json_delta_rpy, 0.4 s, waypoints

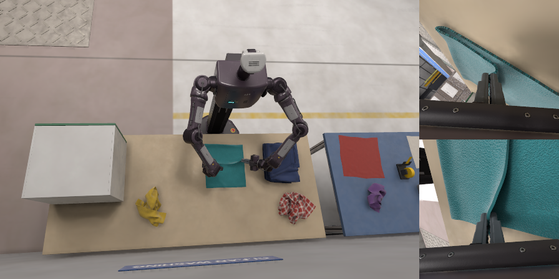R 388 -148 854, -56 10 -82, 82 0 -57, 3. L 396 113 859, -36 -70 -62, 87 -1 -50, 2. Base. Camera 862 -354 2686, -33 11 -94, 5 99 10

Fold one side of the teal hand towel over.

{"right": {"position": {"x": 5.0, "y": -0.4, "z": 0.6}, "rotation": {"roll": 0.0, "pitch": 0.6, "yaw": 0.0}, "grip": 0.17}, "left": {"position": {"x": 4.7, "y": 1.6, "z": 0.0}, "rotation": {"roll": 0.0, "pitch": 0.1, "yaw": 0.0}, "grip": 0.17}, "base": {"forward": -0.1, "left": 0.1, "turn_left": 0.0}}
